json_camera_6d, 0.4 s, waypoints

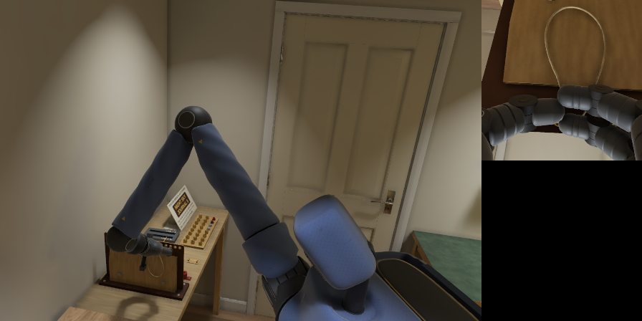R -338 370 1459, 9 34 94, -98 -13 14, 0, tips 0 -9 158, 15 5 159, -15 8 161. Base. Camera 1073, 7 -94 -33
{"arm": {"position": [-0.338, 0.370, 1.459], "rotation": [-0.168, 0.933, -0.319, -0.981, -0.128, 0.143], "gripper": 0.000, "thumb": [0.000, -0.009, 0.158], "index": [0.015, 0.005, 0.159], "middle": [-0.015, 0.008, 0.161]}, "base": [0.000, 0.000, 0.000]}

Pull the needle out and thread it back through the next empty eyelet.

{"arm": {"position": [-0.335, 0.358, 1.470], "rotation": [-0.162, 0.948, -0.274, -0.981, -0.126, 0.145], "gripper": 0.000, "thumb": [0.000, -0.006, 0.156], "index": [0.015, 0.004, 0.158], "middle": [-0.015, 0.004, 0.159]}, "base": [0.000, 0.000, 0.000]}
